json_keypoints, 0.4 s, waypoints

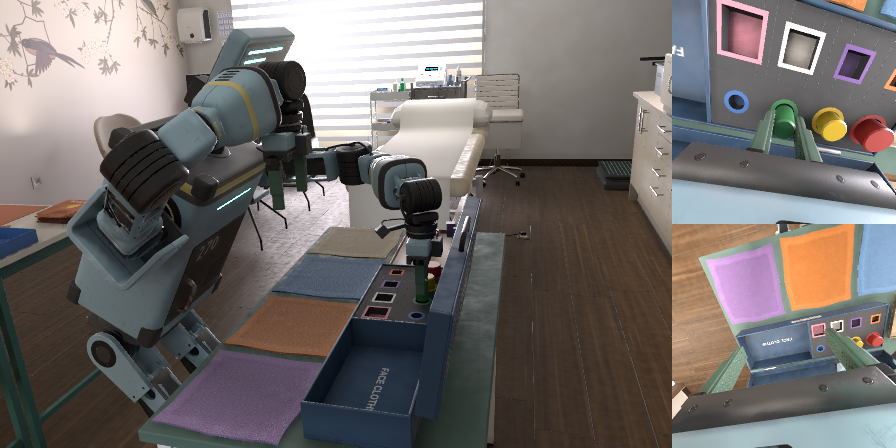R 390 -186 367, 0 0 -100, 0 100 0, 110. L 604 1 106, 0 1 -100, 0 100 1, 27. Base. Camera 796 -1159 654, -30 90 -32, 95 29 -7
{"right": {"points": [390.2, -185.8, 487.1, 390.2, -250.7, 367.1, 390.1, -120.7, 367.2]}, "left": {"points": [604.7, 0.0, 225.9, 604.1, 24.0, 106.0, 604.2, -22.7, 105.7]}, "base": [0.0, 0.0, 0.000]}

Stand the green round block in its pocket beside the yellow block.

{"right": {"points": [390.2, -185.8, 487.2, 390.2, -250.6, 367.1, 390.1, -120.6, 367.3]}, "left": {"points": [604.9, -0.3, 216.4, 604.4, 20.8, 96.6, 604.4, -20.1, 96.3]}, "base": [0.1, -0.2, 0.000]}
